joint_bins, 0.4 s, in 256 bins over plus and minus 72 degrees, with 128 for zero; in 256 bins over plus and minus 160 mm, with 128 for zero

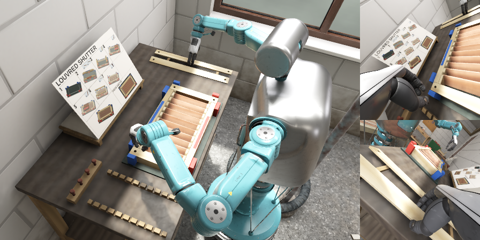R joints 89 47 -95 31 132 -89 -112, 545 -442 9, 0 0 -100, -2 100 0, 33, tips 15 24 123, 21 71 125, 4 72 124. L joints 89 78 -66 117 87 -65 9, 491 320 174, 0 1 -100, -87 50 0, 13, tips 15 -33 124, 21 -60 125, 4 -61 125. Torso joints 232. Base. Camera 189 851 1040, 19 -62 -76, -93 -37 7

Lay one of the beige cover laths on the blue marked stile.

130 130 128 131 127 128 130 44 129 135 124 128 122 125 128 125 127 128 128 128 128 128 128 128 32 128 128 128 128 128 128 128 128 128 128 128 128 128
